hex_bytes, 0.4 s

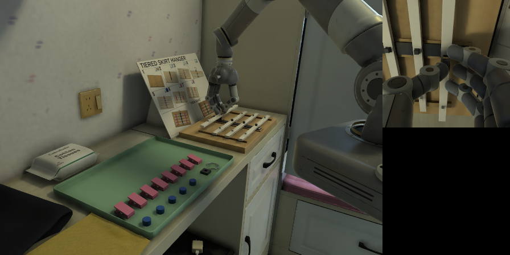R 136 341 1166, 2 100 -1, -86 2 51, 5, tips 0 -9 174, 30 9 177, 0 19 178, -30 9 176. Base. Camera 418, 1 34 94, 100 -2 0

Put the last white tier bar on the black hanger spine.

80A7F48247CC8207F1FFF800800800800800800800800800800800800800800800
